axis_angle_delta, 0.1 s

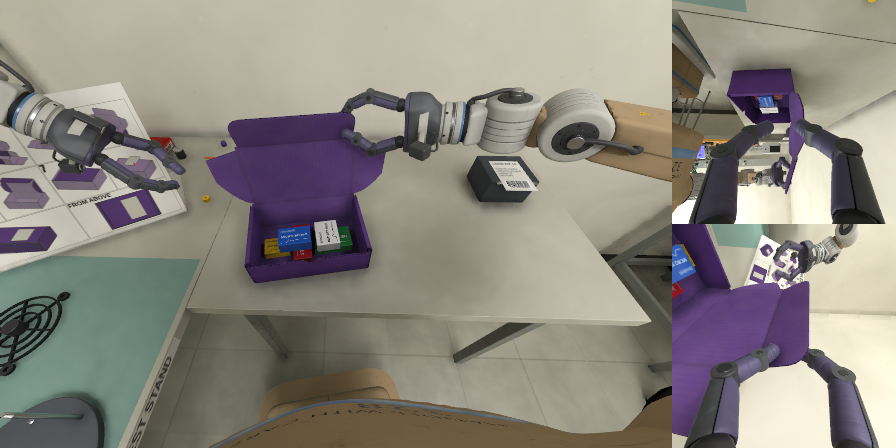R 494 -90 1059, 42 89 -17, 11 14 98, 14, tips 0 -13 145, 0 17 146. L 490 227 992, 0 -71 -71, 100 0 0, 23, tips 0 20 146, 0 -20 146. Base. Head -9 50. Camera 106 -11 1275, 63 -10 -77, -15 -99 0

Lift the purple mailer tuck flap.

right position: -0.7 0.0 -1.4; rotation: -0.43 -0.89 0.17 17.5; gripper: 0.0; thumb: 0.0 1.2 -0.5; index: 0.0 -2.2 -0.9
left position: 0.0 0.0 -0.1; rotation: 0.43 0.72 0.54 0.1; gripper: 2.4; thumb: 0.0 0.0 0.0; index: 0.0 0.0 0.0
base: 0.0 0.0 0.0
head: 0.1 0.0
